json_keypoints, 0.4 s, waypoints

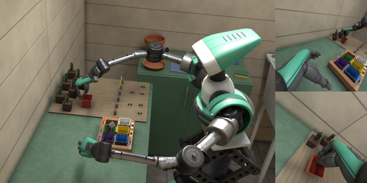R 704 -223 927, 1 -1 -100, 98 -19 1, 0, tips 15 39 126, 24 53 126, 6 54 126, -10 40 66, -21 39 59. L 621 251 983, -34 -61 -72, -87 49 0, 96, tips 15 12 123, 21 -106 124, 4 -106 125, -13 -107 122, -28 -104 102. Base. Camera 632 1388 1964, -12 -84 -52, -99 9 7
{"right": {"points": [703.0, -221.9, 1046.7, 694.3, -220.9, 926.6, 714.0, -224.7, 926.9], "thumb": [14.7, 38.7, 125.7], "index": [23.8, 52.8, 126.5], "middle": [6.4, 54.3, 126.3], "ring": [-9.8, 40.1, 66.1], "little": [-21.0, 39.4, 59.2]}, "left": {"points": [661.8, 324.2, 1069.5, 570.7, 279.9, 982.9, 671.8, 222.9, 983.4], "thumb": [15.1, 12.0, 123.1], "index": [21.1, -105.7, 124.2], "middle": [4.0, -106.2, 125.3], "ring": [-12.5, -106.9, 121.5], "little": [-28.1, -104.4, 102.2]}, "base": [0.0, 0.0, 0.000]}

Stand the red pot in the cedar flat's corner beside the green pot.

{"right": {"points": [698.3, -213.6, 1062.9, 689.5, -212.5, 942.8, 709.2, -216.3, 943.0], "thumb": [16.6, 52.0, 120.3], "index": [21.8, 44.6, 123.4], "middle": [5.4, 49.2, 122.9], "ring": [-9.8, 40.1, 62.3], "little": [-21.0, 39.4, 56.2]}, "left": {"points": [662.0, 324.1, 1069.3, 570.8, 279.7, 982.8, 671.9, 222.8, 983.2]}, "base": [0.1, -0.2, 0.000]}
